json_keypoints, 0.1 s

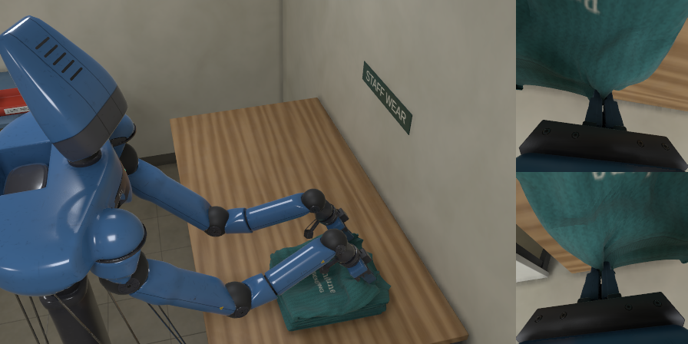R 764 -105 136, 56 0 -83, 0 100 0, 8. L 764 78 136, 56 0 -83, 0 100 0, 8. Base. Camera 223 -1076 1389, 16 77 -61, 97 -23 -3
{"right": {"points": [696.5, -105.1, 235.2, 763.8, -119.5, 135.8, 763.8, -91.5, 135.8]}, "left": {"points": [696.5, 78.4, 235.5, 764.2, 92.1, 136.4, 764.3, 64.0, 136.5]}, "base": [0.0, 0.0, 0.000]}

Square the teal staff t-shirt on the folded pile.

{"right": {"points": [713.1, -105.7, 224.8, 776.7, -118.6, 123.1, 776.7, -93.7, 123.0]}, "left": {"points": [712.5, 77.5, 225.2, 776.7, 89.6, 123.8, 776.7, 65.2, 123.9]}, "base": [0.1, 0.0, 0.000]}
